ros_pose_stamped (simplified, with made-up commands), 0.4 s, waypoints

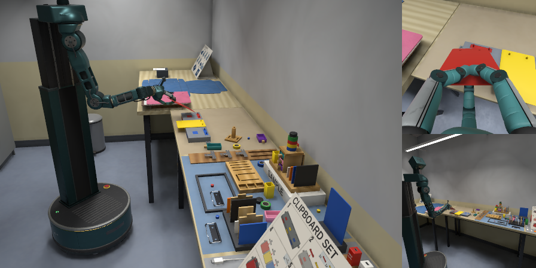R 368 453 943, 37 77 -52, 67 -61 -42, 0, tips 0 -5 152, 6 3 152, -9 5 152. Base. Camera 1724 -975 1569, -57 72 -40, 78 62 1
pose: {position: {x: 0.3680, y: 0.4526, z: 0.9431}, orientation: {x: -0.831, y: -0.259, z: -0.336, w: 0.360}}
gripper: {position: 0.0000}
thumb: {thumb_x: 0.0000, thumb_y: -0.0054, thumb_z: 0.1519}
index: {index_x: 0.0055, index_y: 0.0032, index_z: 0.1517}
middle: {middle_x: -0.0088, middle_y: 0.0051, middle_z: 0.1517}
base: {forward: 0.0000, left: 0.0000, turn_left: 0.000}

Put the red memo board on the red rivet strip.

pose: {position: {x: 0.3552, y: 0.4218, z: 0.8989}, orientation: {x: -0.774, y: -0.124, z: -0.482, w: 0.392}}
gripper: {position: 0.0437}
thumb: {thumb_x: 0.0000, thumb_y: 0.0255, thumb_z: 0.1284}
index: {index_x: -0.0288, index_y: -0.0164, index_z: 0.1160}
middle: {middle_x: 0.0283, middle_y: -0.0158, middle_z: 0.1163}
